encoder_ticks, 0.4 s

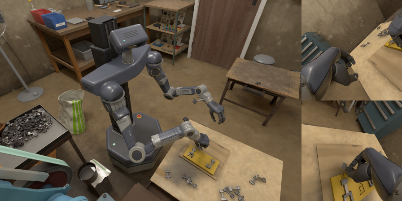R joints 19 48 -61 83 40 -69 5, 548 0 507, 0 0 -100, 75 66 0, 0, tips 15 37 124, 16 56 126, 6 44 66, -10 41 58, -20 38 54. L joints 42 30 -42 99 38 -59 -15, 593 186 582, 39 -16 -91, -84 35 -42, 27, tips 15 -26 124, 23 -67 125, 6 -68 125, -10 -41 66, -21 -39 60. Torso joints 205. Base. Camera 601 -646 1424, -40 62 -67, 85 53 -2
2265,2600,1353,2990,2503,1262,2100,0,15,37,124,16,56,126,6,44,66,-10,41,58,-20,38,54,2530,2392,1566,3169,2481,1372,1878,27,15,-26,124,23,-67,125,6,-68,125,-10,-41,66,-21,-39,60,205,0,0,2048

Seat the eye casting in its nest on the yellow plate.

2259,2593,1354,3008,2369,1218,2307,0,17,54,117,19,39,119,6,44,67,-10,40,58,-20,38,54,2530,2393,1566,3170,2481,1371,1879,27,15,-26,124,24,-67,125,6,-68,125,-10,-41,66,-21,-39,60,205,0,0,2048
